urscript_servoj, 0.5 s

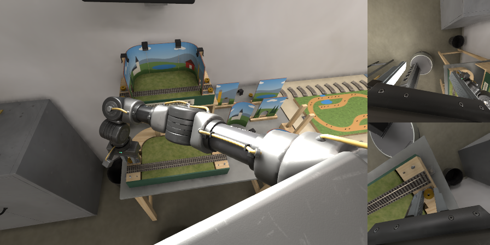R joints 59 -13 -64 40 -84 -43 164, 518 47 81, 0 0 -100, 51 86 0, 26. L joints 164 59 -135 135 -84 39 -150, 330 401 498, 0 -1 -100, 82 -57 0, 110. Torso joints 928. Base. Head -23 52. Camera 119 -29 767, 57 -24 -79, -39 -92 0
servoj([1.0215, -0.2271, -1.1251, 0.7046, -1.4612, -0.7571, 2.8664]) # right
rq_move(195) # right
servoj([2.8654, 1.0229, -2.3491, 2.3612, -1.4617, 0.6860, -2.6266]) # left
rq_move(0) # left
set_torso([0.928])
set_base([0.000, 0.000, 0.0000])
set_head([-0.4026, 0.9069])

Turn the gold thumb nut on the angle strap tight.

servoj([1.0407, -0.2236, -1.1859, 0.7140, -1.4489, -0.6964, 2.5704]) # right
rq_move(183) # right
set_base([0.000, 0.000, -0.0002])
set_head([-0.4012, 0.9069])
